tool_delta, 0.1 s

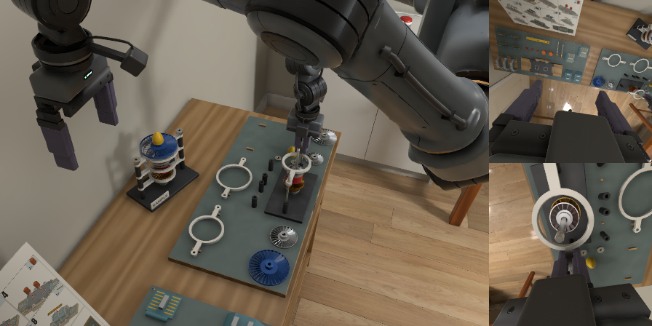R 193 878 1020, 1 100 1, -94 0 33, 12. L -210 417 499, 0 100 0, 32 0 95, 94. Base. Camera 1042, 2 68 73, 100 -3 0

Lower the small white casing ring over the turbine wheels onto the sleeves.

R500500516500500500488 L500500500
